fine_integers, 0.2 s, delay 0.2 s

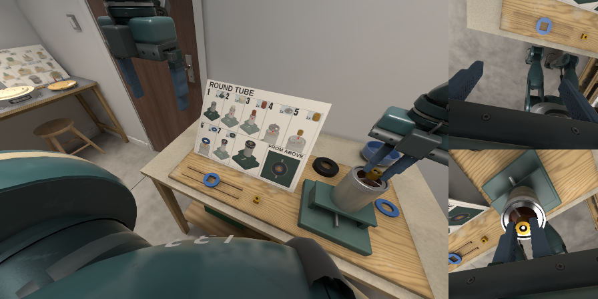R 424 -167 1032, 0 0 -100, -35 -94 0, 19. L 304 284 1150, 0 0 -100, 0 -100 0, 110. Base. Camera 103 37 1283, 64 32 -69, 45 -89 0
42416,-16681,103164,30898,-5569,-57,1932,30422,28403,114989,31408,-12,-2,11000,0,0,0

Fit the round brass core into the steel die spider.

42426,-16678,102404,30901,-5570,-43,3132,30421,28403,114987,31409,-11,-3,11000,-12,-23,-1
